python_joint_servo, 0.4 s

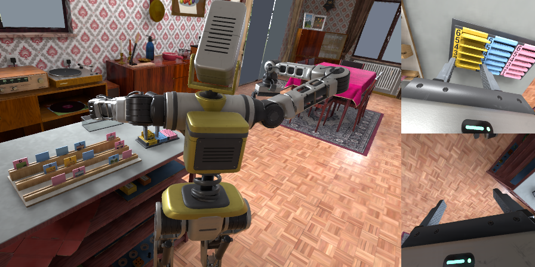R joints -12 115 19 116 -65 85 -149, 350 -356 270, 0 0 -100, 0 100 0, 110. L joints 67 37 -78 89 72 -88 -99, 480 177 50, 0 0 -100, 51 -86 0, 57. Torso joints 416. Base. Camera -728 207 684, 87 -21 -44, -19 -98 10
right.servo_j([-0.201, 2.001, 0.339, 2.018, -1.141, 1.491, -2.594])
right.gripper.move(0.110)
left.servo_j([1.174, 0.645, -1.361, 1.547, 1.259, -1.528, -1.726])
left.gripper.move(0.057)
torso.move(0.416)
base.move(0.000, 0.000, 0.000)

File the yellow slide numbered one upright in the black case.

right.servo_j([-0.200, 2.001, 0.339, 2.019, -1.141, 1.492, -2.593])
left.servo_j([1.230, 0.717, -1.314, 1.650, 1.320, -1.617, -1.706])
left.gripper.move(0.053)
